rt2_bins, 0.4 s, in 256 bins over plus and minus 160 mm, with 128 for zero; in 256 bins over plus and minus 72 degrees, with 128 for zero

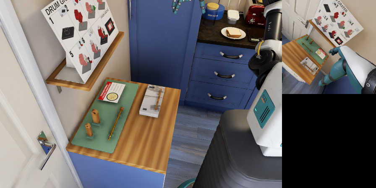R 285 -399 592, 0 0 -100, 100 0 0, 96, tips 15 -12 123, 24 105 124, 6 106 125, -10 40 67, -22 39 60. Base. Camera 458 502 979, 2 -71 -70, -100 -3 0

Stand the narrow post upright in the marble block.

0 132 120 123 129 128 128 0 128 128 128 128 128 128 128 128 128 128 128 128 128 128 128 141 96 128
